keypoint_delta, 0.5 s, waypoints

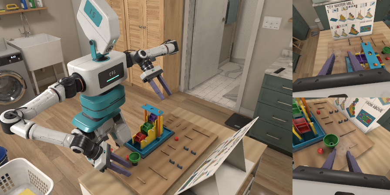R -110 787 686, 71 70 8, 12 0 -99, 42. L 90 588 1018, 52 70 -48, -68 1 -73, 52. Camera 832, -2 51 86, 100 3 0

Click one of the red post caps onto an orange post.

R481471524499499501499500501 L500500500500500500500500500
